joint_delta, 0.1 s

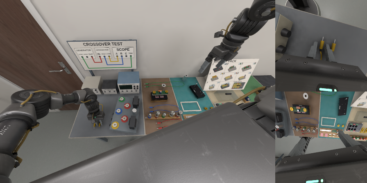R joints -5 134 -11 121 -52 28 128, 348 -530 1284, 0 0 -100, 0 -100 0, 110. L joints 72 12 -122 75 -65 7 -43, 419 190 868, -34 11 -94, 30 95 0, 26. Torso joints 935. Base. Camera 118 -25 1620, 54 -20 -82, -34 -94 0

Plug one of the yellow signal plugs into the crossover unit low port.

R499500501499500500500500 L498498499495502499498500 B500500500
